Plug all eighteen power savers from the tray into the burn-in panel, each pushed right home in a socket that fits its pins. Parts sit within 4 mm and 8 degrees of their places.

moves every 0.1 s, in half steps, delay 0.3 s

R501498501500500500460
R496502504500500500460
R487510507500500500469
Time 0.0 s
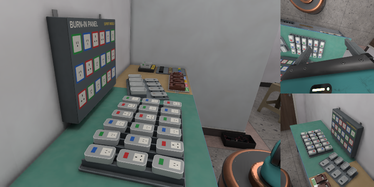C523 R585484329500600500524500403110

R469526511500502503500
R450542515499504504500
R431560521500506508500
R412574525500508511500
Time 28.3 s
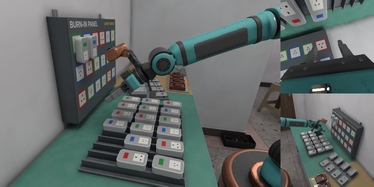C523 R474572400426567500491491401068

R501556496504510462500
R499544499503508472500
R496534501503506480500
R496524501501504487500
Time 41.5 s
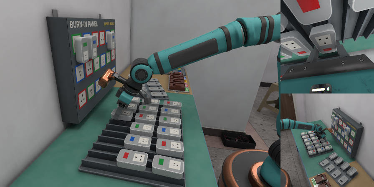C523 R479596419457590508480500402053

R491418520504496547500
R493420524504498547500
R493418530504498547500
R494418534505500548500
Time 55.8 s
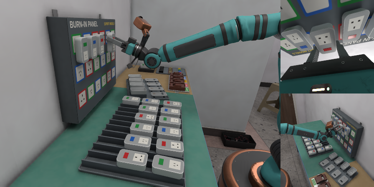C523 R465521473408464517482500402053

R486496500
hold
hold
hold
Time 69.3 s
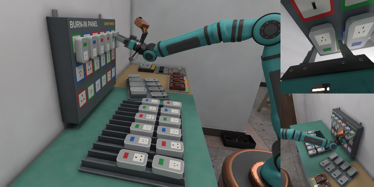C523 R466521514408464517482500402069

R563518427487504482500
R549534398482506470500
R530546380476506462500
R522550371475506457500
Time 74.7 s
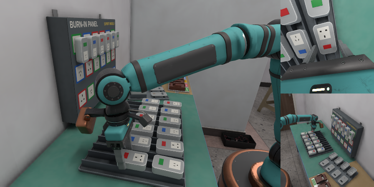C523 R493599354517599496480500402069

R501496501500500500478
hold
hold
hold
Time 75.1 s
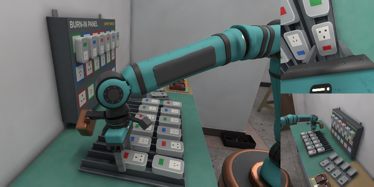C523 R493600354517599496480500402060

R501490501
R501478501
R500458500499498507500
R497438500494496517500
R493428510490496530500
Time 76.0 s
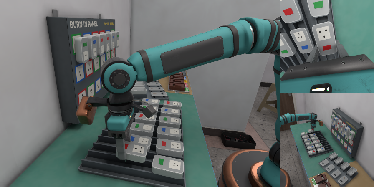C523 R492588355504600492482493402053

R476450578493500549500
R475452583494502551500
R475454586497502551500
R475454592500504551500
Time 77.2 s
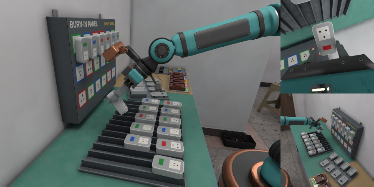C523 R477564397427567489495479402053

R470458597521514544500
R467456595522516543500
R463460593524518541500
R461464586522518537500
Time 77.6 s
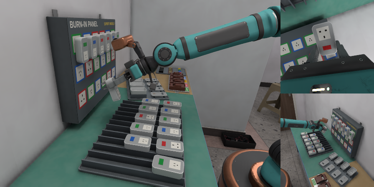C523 R472557414411546501492487401053

R457472576520516531500
R459478552515512521500
R460486531510506513500
R469492514504504507500
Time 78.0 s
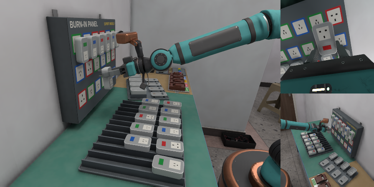C523 R465551428404524514485497401053

R479494507
R489496503
R494498500
hold
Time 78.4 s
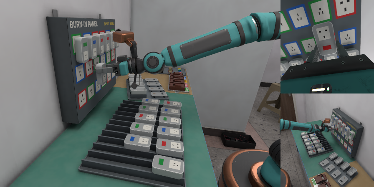C523 R458550433403518518481500402053

R501496499
hold
hold
hold
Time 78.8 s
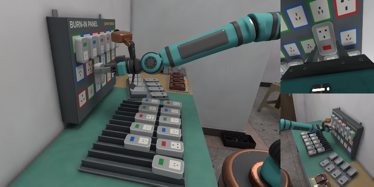C523 R457550433403518518481500402053

hold
R503496497
hold
hold
R503496497
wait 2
R500496500
R496496501
R489496503
R484496504
R477496506
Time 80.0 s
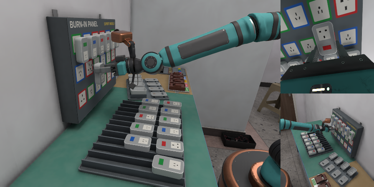C523 R457550433403518518481500402053

R470498507
R466500508501500501500
R463502508
R466502508
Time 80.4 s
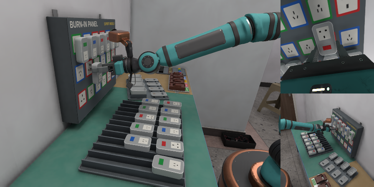C523 R454550433403518518482500402053

R467504507
R466504508
R463506508
hold
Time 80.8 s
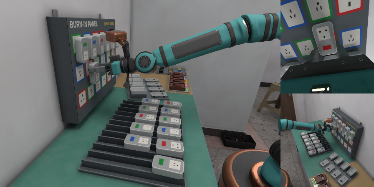C523 R451550434403517518482500402053

hold
hold
R486502503
R500498500
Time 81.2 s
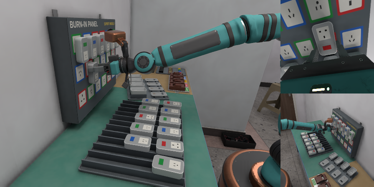C523 R450550434403517518481500402053

R501496499
R503496500500500500515
hold
hold
R504496499
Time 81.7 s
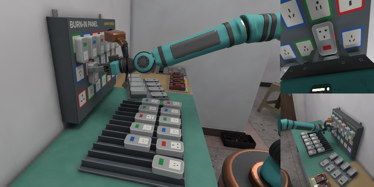C523 R450550434403517518481500402053

R506496497
R514498494
R528498492
R550500485497498494500
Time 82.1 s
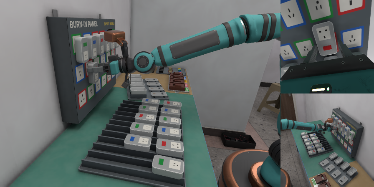C523 R450550434403517518481500402068

R564502476493494487500
R567510462486490477500
R561520451482488470500
R551528441479486465500
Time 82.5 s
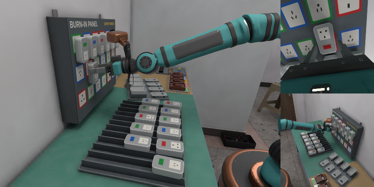C523 R455550433403519518482500402068

R547532437480486460500
R544534437480486457500
R543534435480488457500
R541534434482490459500
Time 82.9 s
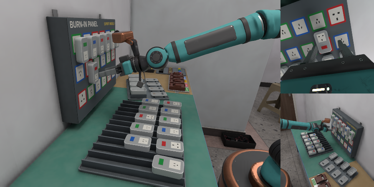C523 R465554425407536508488492401068

R539532431483490457500
R537534432488490456500
R536534434486492455500
R536532434489492455500
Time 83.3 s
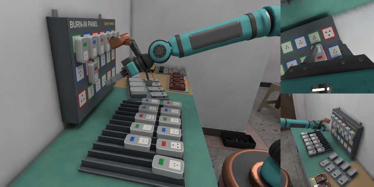C523 R473561414419559497492484402068

R536532434489494455500
R536532437492494455500
R536534437493496453500
R536532439496496453500
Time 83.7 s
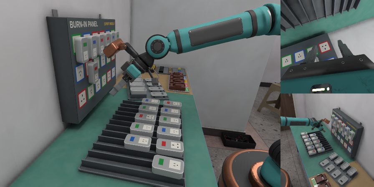C523 R479567403438577489492479402068

R536532439499498453500
R536532442499498453500
R536532445502500453500
R533534448505500453500
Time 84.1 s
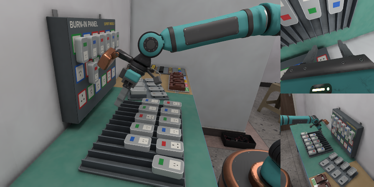C523 R485573392461591485488479403068

R531534449506500455500
R531534452507500453500
R531536458507500453500
R527534465509500458500
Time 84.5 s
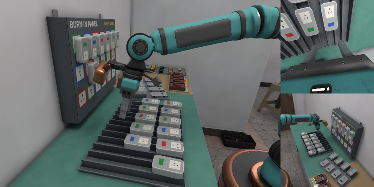C523 R491579383488598487484485403068

R523534472507500465500
R519528479507502473500
R513524485504502482500
R507518490503500489500
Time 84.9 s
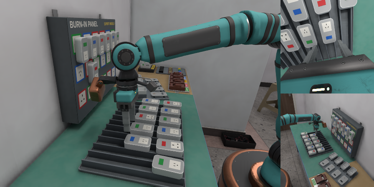C523 R496585376514599492481495402068

R504514496
R503508500500500497500
R503502500
hold
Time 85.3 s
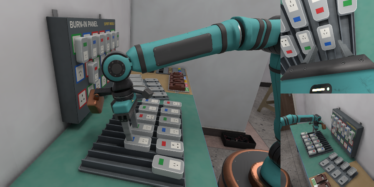C523 R497590373524597495480500402068

hold
R501506499
R501518499
R503532500
R501540501
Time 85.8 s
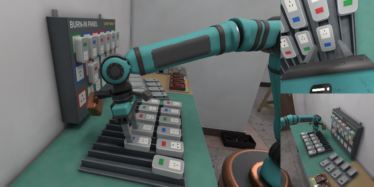C523 R498591373525597495480500402068

R501538501
R501532501
R501518499
hold
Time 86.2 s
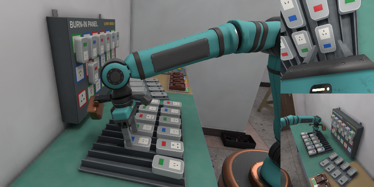C523 R498596373525597495480500402068

hold
hold
R503496500500500500479
hold
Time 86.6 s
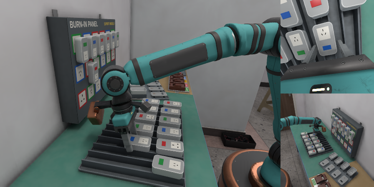C523 R498600373525597495480500402068

hold
hold
R500490500
R500478500
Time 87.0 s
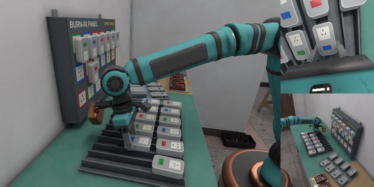C523 R498600373525597495480500402053

R500462500501500507500
R499448501504500518500
R493438504507500530500
R486434511510500538500
R479434521510500544500
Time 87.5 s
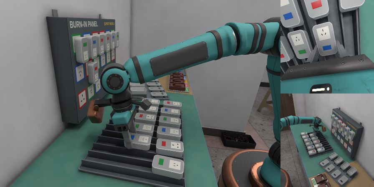C523 R497596373524597495480500402053

R473438530510498547500
R469442537511498548500
R466444542511500548500
R463448545511500548500
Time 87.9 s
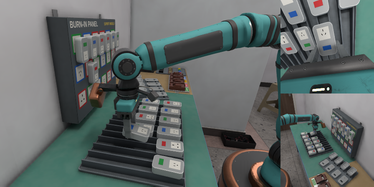C523 R495586376502600500480500402053

R463450548510500547500
R462450549510500547500
R462452549510500547500
R460452551511500548500
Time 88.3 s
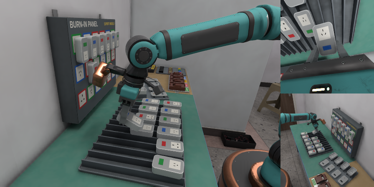C523 R488577383474596505480500402053

R460454551511498548500
R460454551511498548500
R460454551511500548500
R459454552511500548500
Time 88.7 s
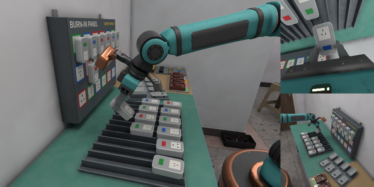C523 R481569391448585510480500402053

R457452551511500548500
R459456549511500545500
R460460542510500541500
R464466535508500537500
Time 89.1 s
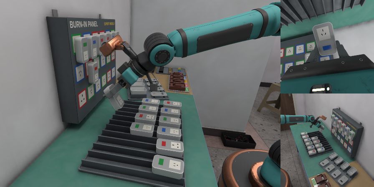C523 R474561399427567514481500402053

R469472528507500533500
R472476522505500528500
R476478518506500523500
R476480515504500521500
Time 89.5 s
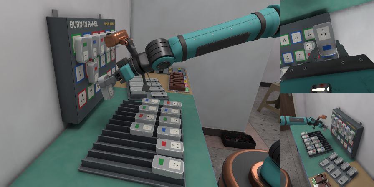C523 R466555407413547517481500402053

R474482514506498520500
R472484514504498518500
R467486513503498514500
R469490511
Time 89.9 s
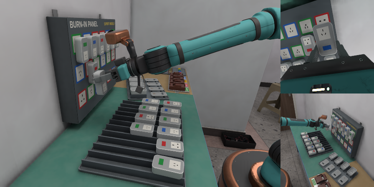C523 R462552410408534518481500402053

R472494508501500504500
R480494506
R489494503
hold
